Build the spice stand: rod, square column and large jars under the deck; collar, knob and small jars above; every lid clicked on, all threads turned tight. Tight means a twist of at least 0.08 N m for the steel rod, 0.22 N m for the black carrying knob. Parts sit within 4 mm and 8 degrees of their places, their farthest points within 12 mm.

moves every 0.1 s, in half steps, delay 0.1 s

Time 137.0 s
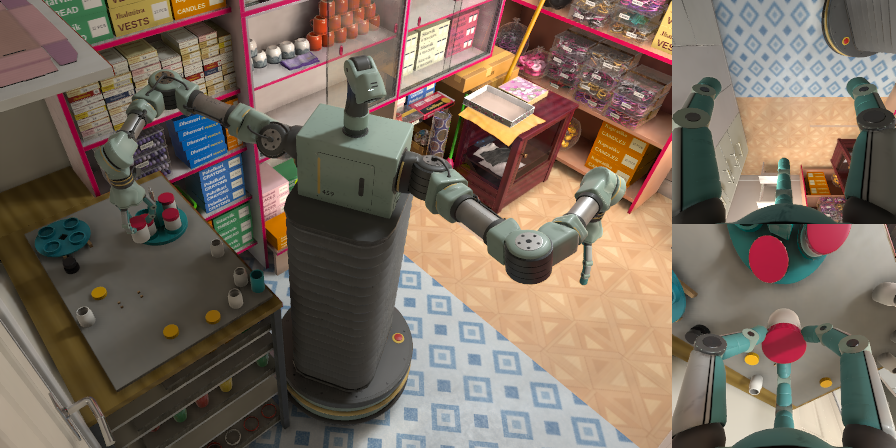C544 R363773535501600500584499446043t500471645i525516645m474515645e387704599 L660754486500600500406500535142t500582647i571459647m429459647e609705441

R449442622501482503500
R461444628501482503500
R476454635500484500500
R487474634500482500500
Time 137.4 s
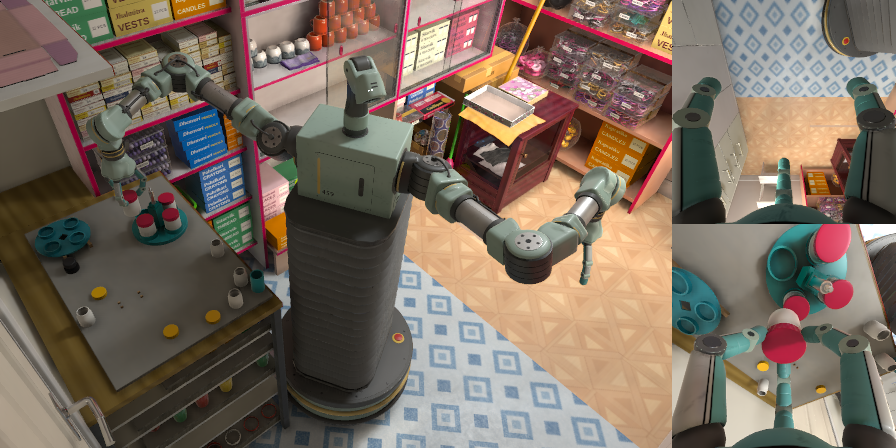C544 R355765554500600500589500454043t500471645i525516645m474514645e395696609 L660754486500600500406500535142t500582647i571459647m429459647e609705441

R494522610
R499572577
R498604541
R499610517e487550505
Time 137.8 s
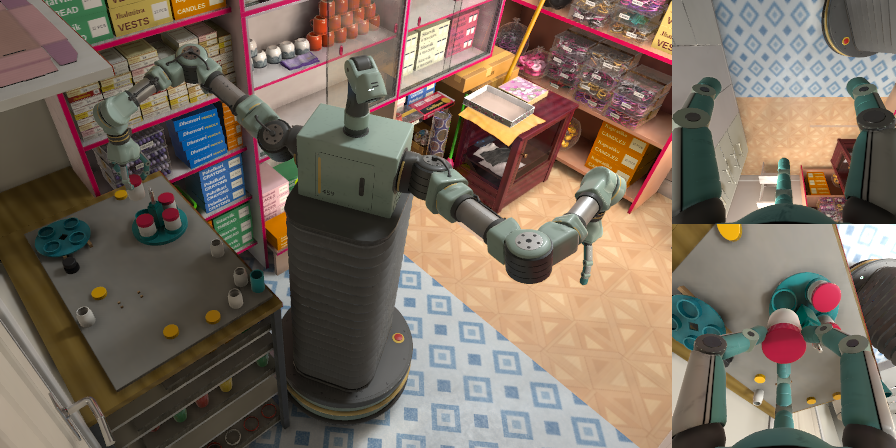C544 R354769571500600500592500460043t500471645i525516645m474514645e403695619 L661755486500600500406500535142t500582647i571459647m429459647e608705441

R500592504
R501566503
R504538502
hold
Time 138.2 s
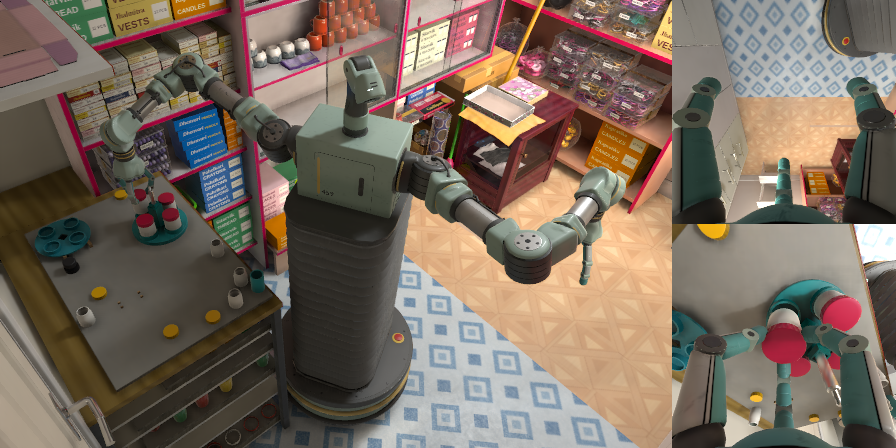C544 R354784572500600500592500460043t500471645i525516645m474514645e401702620 L660754486500600500406500535142t500582647i571459647m429459647e608705441

hold
hold
R501498503500498500500
hold
hold
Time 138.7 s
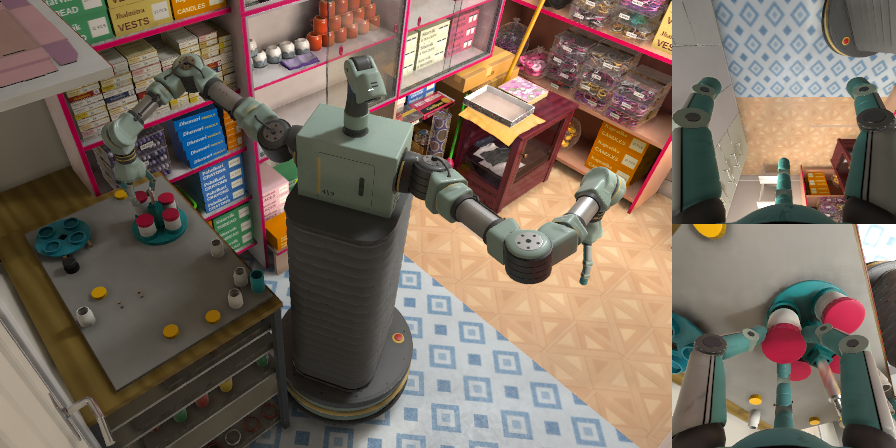C544 R354785572500600500592500460043t500471645i525516645m474514645e400702620 L660754486500600500406500535142t500582647i571459647m429459647e608705441

hold
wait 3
R503496499
hold
hold
